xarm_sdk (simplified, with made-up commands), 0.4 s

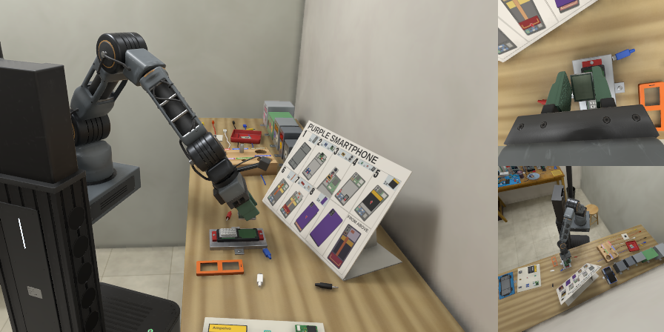R -57 -561 932, 24 -52 -82, -92 -40 -1, 33. Base. Camera -879 -784 1414, 89 25 -39, 29 -96 5
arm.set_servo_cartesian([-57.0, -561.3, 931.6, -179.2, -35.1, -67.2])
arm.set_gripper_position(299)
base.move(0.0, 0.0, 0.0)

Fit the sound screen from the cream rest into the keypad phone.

arm.set_servo_cartesian([-73.7, -570.6, 904.9, -179.9, -34.7, -66.7])
arm.set_gripper_position(241)
base.move(0.1, 0.0, 0.0)
